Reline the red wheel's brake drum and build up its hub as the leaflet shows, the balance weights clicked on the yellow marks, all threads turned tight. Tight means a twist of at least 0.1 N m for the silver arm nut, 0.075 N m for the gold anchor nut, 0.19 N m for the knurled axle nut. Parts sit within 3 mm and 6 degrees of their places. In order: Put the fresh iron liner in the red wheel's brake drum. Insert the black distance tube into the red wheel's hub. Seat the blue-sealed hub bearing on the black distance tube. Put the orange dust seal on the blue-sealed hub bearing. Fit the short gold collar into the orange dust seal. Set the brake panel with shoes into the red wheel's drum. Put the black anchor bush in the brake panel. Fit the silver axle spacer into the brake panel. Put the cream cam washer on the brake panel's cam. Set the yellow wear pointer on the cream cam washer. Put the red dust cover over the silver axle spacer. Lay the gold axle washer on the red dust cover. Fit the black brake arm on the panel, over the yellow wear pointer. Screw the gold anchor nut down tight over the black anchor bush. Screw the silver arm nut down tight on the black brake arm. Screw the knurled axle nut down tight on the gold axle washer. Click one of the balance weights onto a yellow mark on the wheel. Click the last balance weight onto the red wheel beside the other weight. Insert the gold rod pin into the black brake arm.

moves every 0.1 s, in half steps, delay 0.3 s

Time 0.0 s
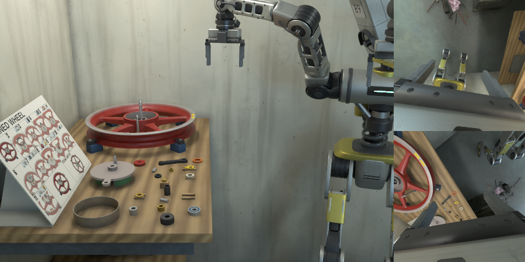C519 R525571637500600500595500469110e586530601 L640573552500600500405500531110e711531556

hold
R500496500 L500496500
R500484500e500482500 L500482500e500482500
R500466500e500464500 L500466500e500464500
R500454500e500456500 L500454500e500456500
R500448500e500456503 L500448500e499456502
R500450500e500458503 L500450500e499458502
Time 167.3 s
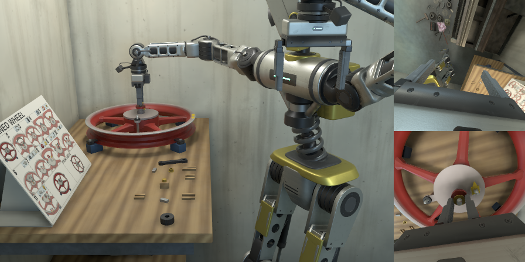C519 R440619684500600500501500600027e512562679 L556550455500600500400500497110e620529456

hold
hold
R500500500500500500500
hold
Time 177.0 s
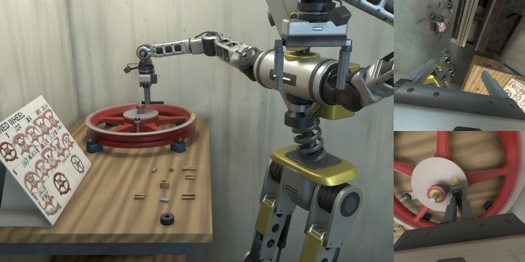C519 R446621696500600500501500600013e516557681 L556550454500600500400500497110e620529456

R502510501
R500510500
R501510498
R500510500
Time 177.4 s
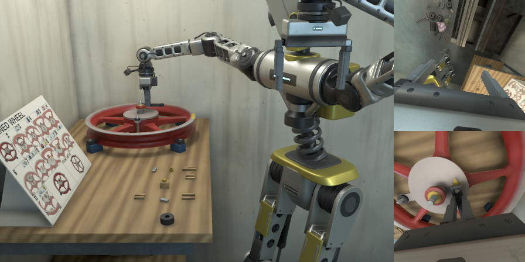C519 R446624696500600500501500600013e516557681 L556550454500600500400500497110e620529456

R500506500
R500504500
hold
hold
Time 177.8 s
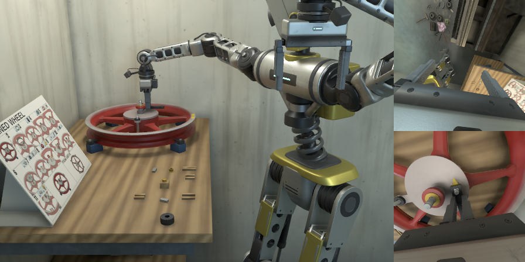C519 R447626696500600500501500600013e516558681 L556550454500600500400500497110e620529456

hold
R501502498498500499510
R500502500498500499509
hold
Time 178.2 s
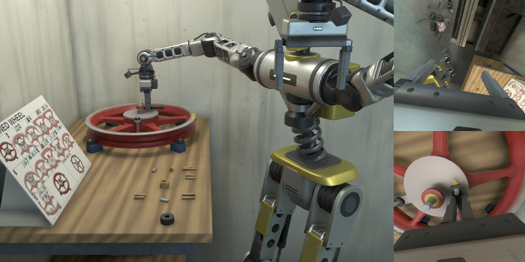C519 R446627696500600500501500600013e516558681 L556550454500600500400500497110e620529456

hold
hold
hold
R498480499
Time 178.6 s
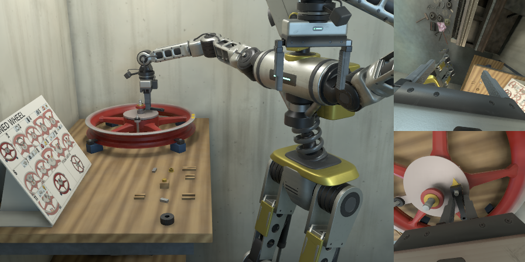C519 R446627696500600499501501600022e516558681 L556550454500600500400500497110e620529456

R500454497
R503428490502492501500
R508418475500480500511
R517444443500468500500
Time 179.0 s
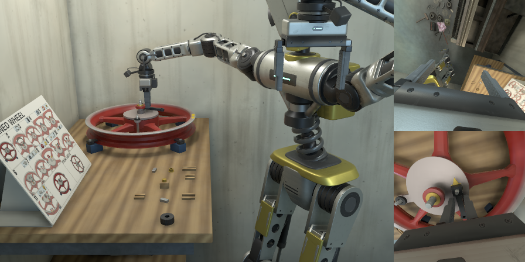C519 R446625696500600499501501600022e516558681 L556550455500600500400500497110e620529456

R526482411500458500500
R533508397498454499500
R532520395498452499500e519494506
R530528397498452499500
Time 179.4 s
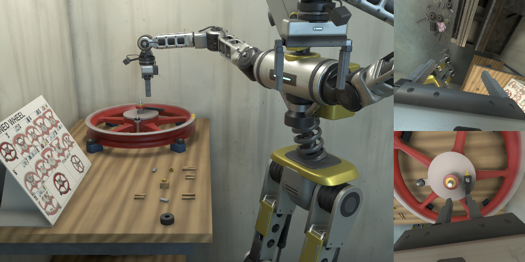C519 R449610686499600500483500599033e520553682 L556550454500600500400500497110e620529456

R530532397498452499500
R532534398498454499500
R530534397500454500500
R530534397500454500500
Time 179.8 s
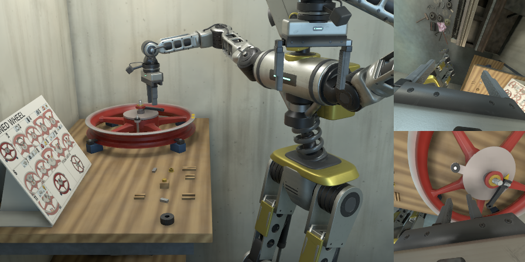C519 R456615664500600500449500586033e524550683 L556550454500600500400500497110e620529456

R531532400498454499500
R531532400497454500500
R531532400498452499500
R529532398498452499500
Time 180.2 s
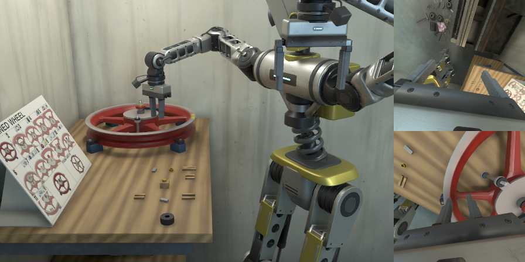C519 R462622641500600501422499563033e521553682 L556550454500600500400500497110e620529456

R529534398500454500500
R529536401500454500500
R530540404498454499500
R527546410500456500500e451566447
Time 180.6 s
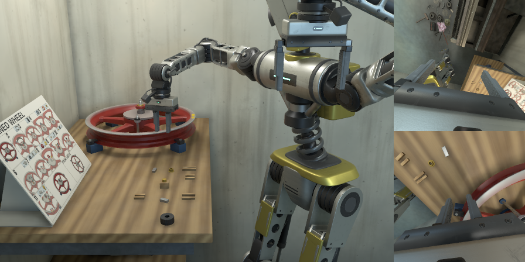C519 R469629619500600500405500530033e511563679 L556550454500600500400500497110e620529456

R524548420499460502500e461558448
R514540446499470502500
R508534475500482500500
R502520491500490500500
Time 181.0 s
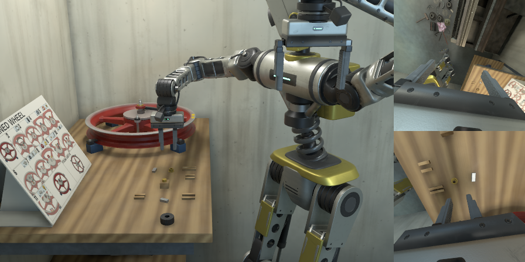C519 R475639598500600500400500496033e499580668 L556550454500600500400500497110e620529456

R501512498
R500506500
R500504500
hold
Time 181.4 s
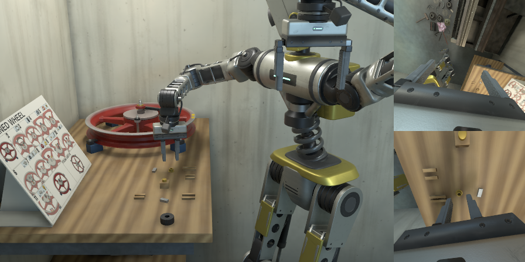C519 R476645593500600500401500483033e495587662 L556550454500600500400500497110e620529456

hold
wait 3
R500506500500512500500
R500512500500526500500
R502516501498538499500
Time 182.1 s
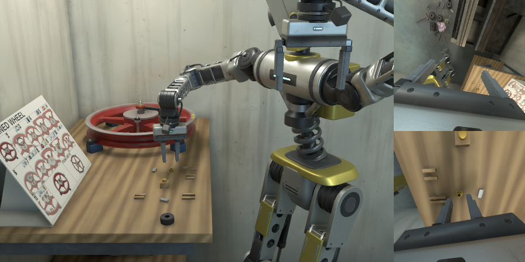C519 R477646593500600500401500484033e496587662 L556550454500600500400500497110e620529456

R502520501500546500500
R499524502500548500500
R500524500500544500500
R502522501500526500500
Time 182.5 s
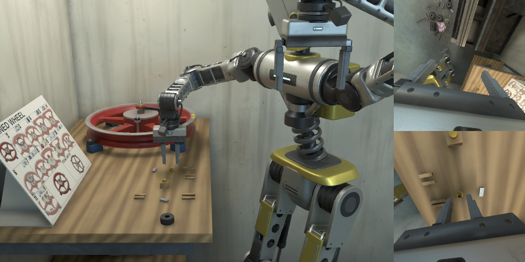C519 R477648593500600500400500501033e496588662 L556550454500600500400500497110e620529456

R500518500500508500500
R500512500
R500504500500500500467
hold
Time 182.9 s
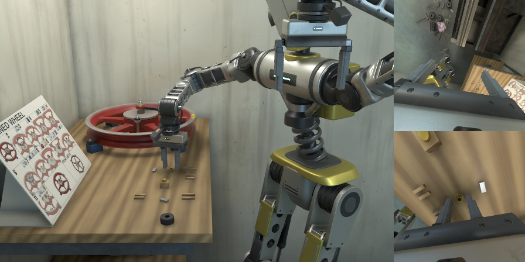C519 R477652593500600500405500530033e497590662 L556550454500600500400500497110e620529456

hold
hold
hold
hold
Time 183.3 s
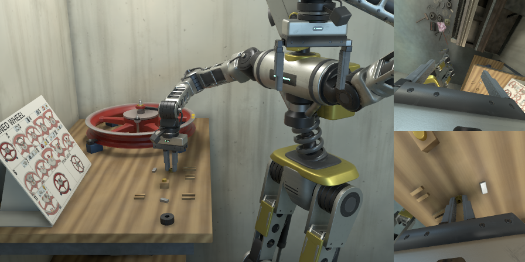C519 R477654593500600500405500531012e497591662 L556550454500600500400500497110e620529456

R499478502500496500500
R498456506500490500500
R486436525500474500500
R472426548500458500500
R462430565500450500500
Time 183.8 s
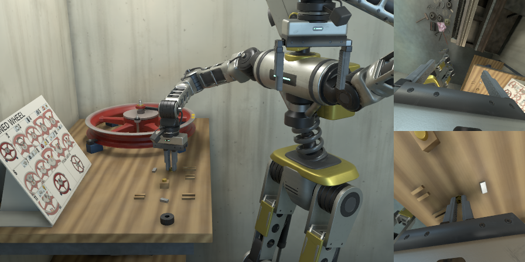C519 R477654593500600500405500531012e497590662 L556550454500600500400500497110e620529456

R456440579500448500500
R453448586500448500500
R451454587500448500500
R450460589500446500500
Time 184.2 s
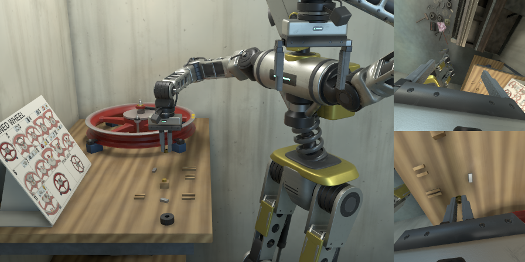C519 R473639600500600500400500508012e500579669 L556550454500600500400500497110e620529456

R449462590503446500500
R449462590502448501500
R449462590500448500500
R449466590500446500500
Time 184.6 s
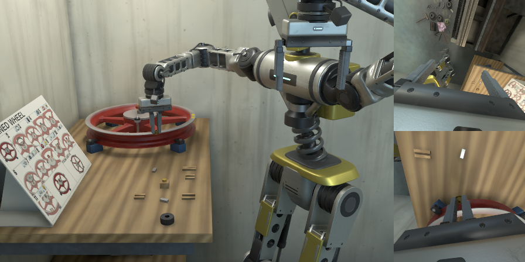C519 R461627622500600499407500464012e508567677 L556550454500600500400500497110e620529456

R449470590502446501500
R449480590502448501500
R454494582502454501500
R469514555502466501500
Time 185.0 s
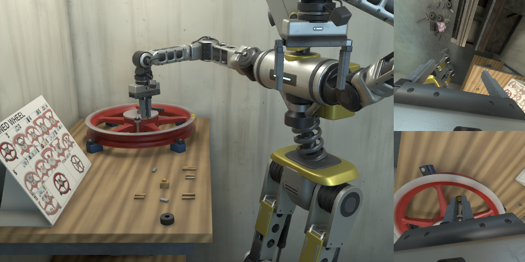C519 R450619642500600499428499430012e512562679 L556550454500600500400500497110e620529456

R485524527503480500500
R496522507503490500500
R498512499
R500506500
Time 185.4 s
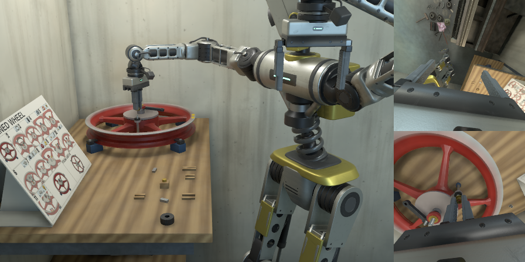C519 R440617659500600499455499411012e510564678 L556550455500600500400500497110e620529456

R500504500
hold
R501502498
hold
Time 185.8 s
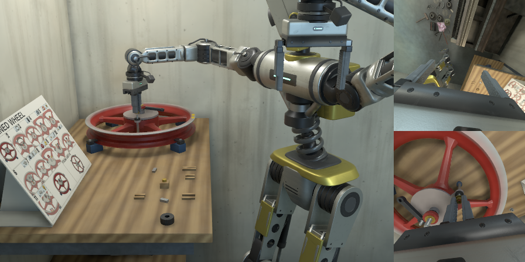C519 R440621660500600500459500409012e509564678 L556550454500600500400500497110e620529456

hold
hold
hold
R498502499
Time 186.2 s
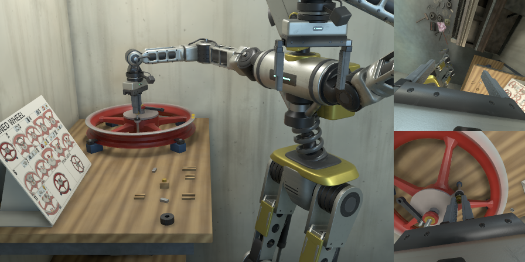C519 R440621660500600500459500409012e510564678 L556550454500600500400500497110e620529456

R497506500
R499510502
R502512501
R501510498
R500510500
R500510500
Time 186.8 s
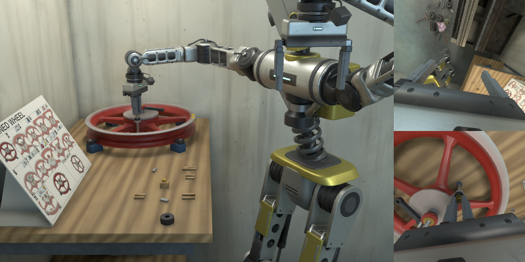C519 R440623660500600500459500409012e509565678 L556550454500600500400500497110e620529456

R500508500
hold
hold
hold
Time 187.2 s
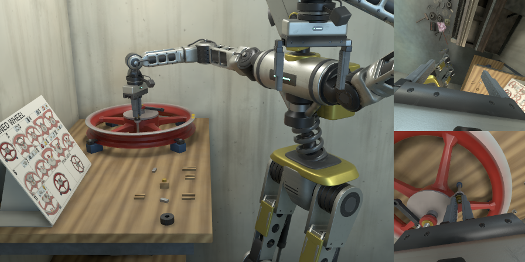C519 R440625660500600500459500409012e509565678 L556550454500600500400500497110e620529456

R501504498500548500500
R501504498500598500500
R501504498498616499500
R501504498498616499500
R501502498500616500500
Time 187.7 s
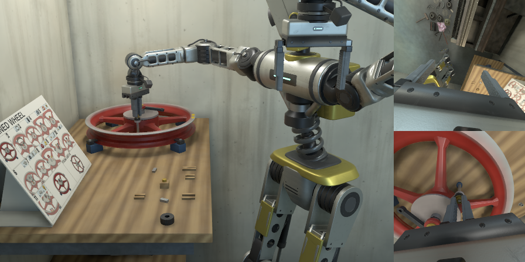C519 R440625660500600500438500422012e509565678 L556550454500600500400500497110e620529456

R501502498500618500500
R501502498500618500500
R501502498500616500500
R501502498500616500500
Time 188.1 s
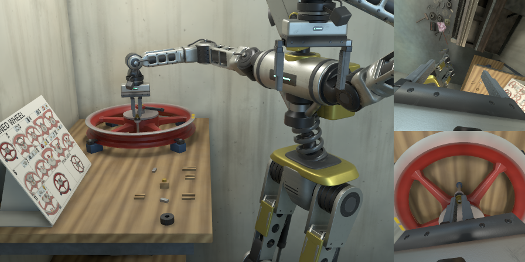C519 R440625660500600500401500487012e509565678 L556550454500600500400500497110e620529456

R501502498500616500500
R501502498500616500500
R501502498500618500500
R501502498500618500500
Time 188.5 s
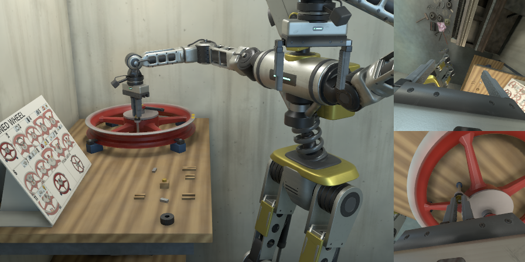C519 R440625660500600500435500576012e509565678 L556550454500600500400500497110e620529456

R501502498500616500500
R501502498500616500500
R501502498500616500500
R501502498500616500500
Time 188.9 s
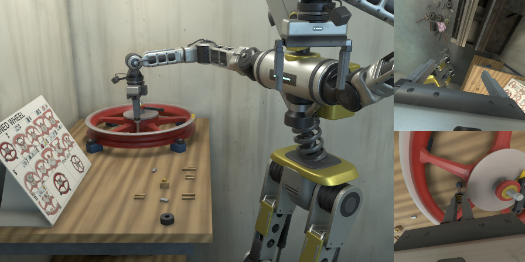C519 R440625660500600500518500598012e509565678 L556550454500600500400500497110e620529456

R501502498500618500500
R501502498500616500500
R501502498500616500500
R501502498499616502500
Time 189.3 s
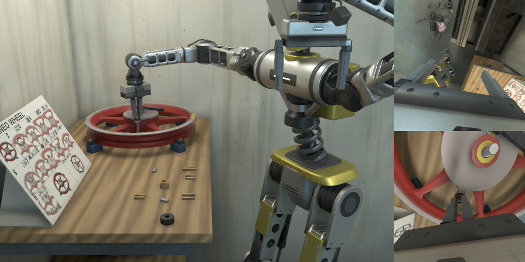C519 R440625660500600500587500549012e509565678 L556550454500600500400500497110e620529456

R501502498499616502500
R501502498498616499500
R500502497498608499500
R500502497498566499500
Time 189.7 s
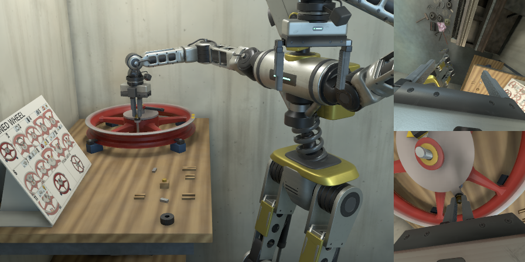C519 R440625660499600500593501463012e509564678 L556550454500600500400500497110e620529456

R501500498498524499500
hold
hold
R501500498500498500510
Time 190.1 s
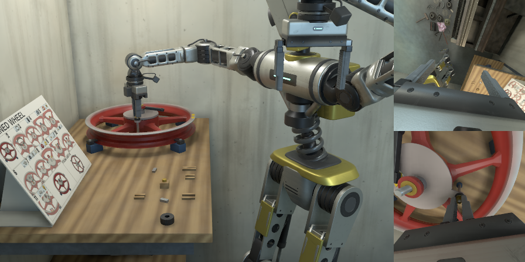C519 R440625660500600500554500416012e509565678 L556550455500600500400500497110e620529456

R500500497500498500509
R500500500
hold
R499500502500492500500
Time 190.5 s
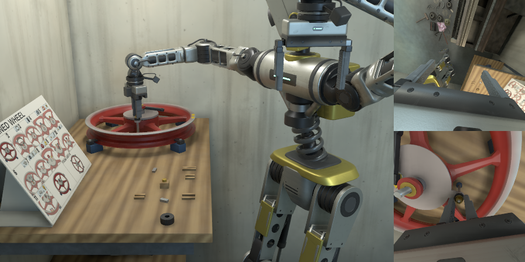C519 R440625660500600500553500415022e509564678 L556550454500600500400500497110e620529456

R499500502500452500500
R499500502500408500500
R499500502500390500500
R500498500500386500500
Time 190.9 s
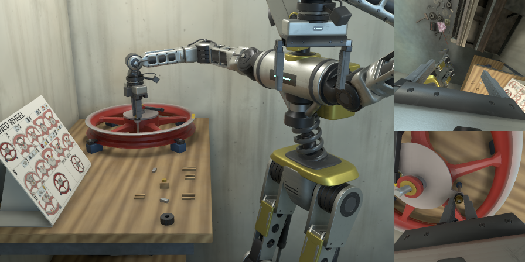C519 R440625660500600500560500420021e509565678 L556550454500600500400500497110e620529456

R500500500500384500500
R500500500500384500500
R500500500500386500500
R500500500500386500500
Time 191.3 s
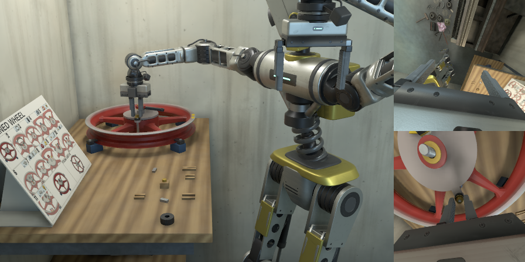C519 R439625660500600500599500490021e509565678 L556550454500600500400500497110e620529456

R500500500500386500500
R500500500500386500500
R500500500500384500500
R500500500500384500500
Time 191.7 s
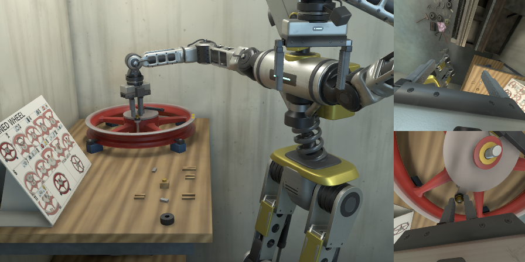C519 R439625660500600500572500570021e509565678 L556550454500600500400500497110e620529456

R500500500500386500500
R500500500500386500500
R500500500499386502500
R500500500499386502500
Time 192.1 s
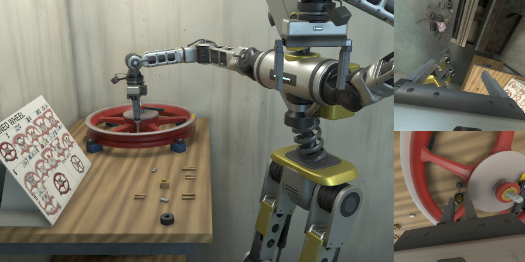C519 R439625660500600500503500600021e509565678 L556550454500600500400500497110e620529456

R500500500500384500500
R500500500500384500500
R500500500500386500500
R500500500500386500500
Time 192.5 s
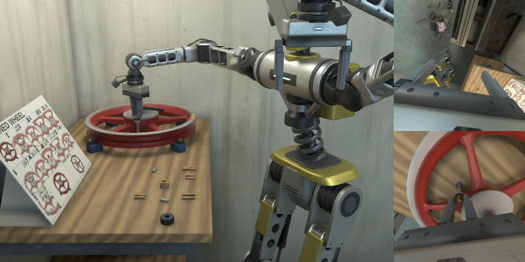C519 R440625660500600500419500559021e509564678 L556550454500600500400500497110e620529456

R500500500500386500500
R500500500500386500500
R500500500500386500500
R500500500500392500500
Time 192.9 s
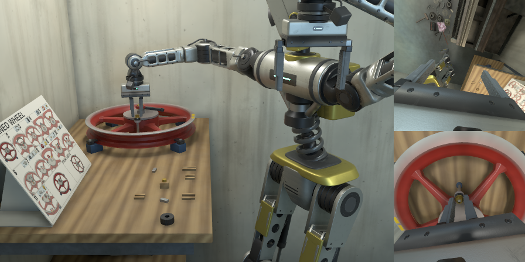C519 R440625660500600500401500486021e509564678 L556550454500600500400500497110e620529456

R500500500500432500500
R500500500500478500479
hold
R500500500500500500500
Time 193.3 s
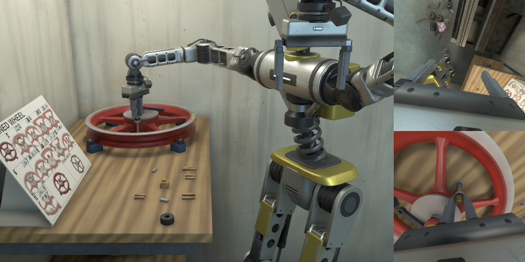C519 R440625660500600500450500413021e509564678 L556550454500600500400500497110e620529456

hold
R500500500500508500500
R500500500500548500500
R500500500500592500500
R500500500500612500500
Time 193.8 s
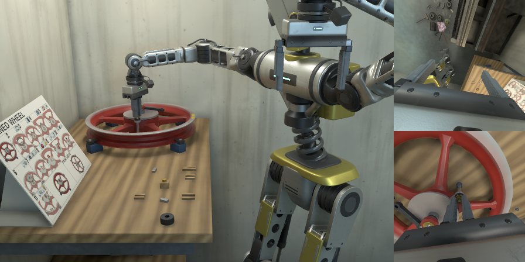C519 R440625660500600500454500411012e509564678 L556550454500600500400500497110e620529456

R500500500500614500500
R500500500500614500500
R500500500500614500500
R500500500500614500500
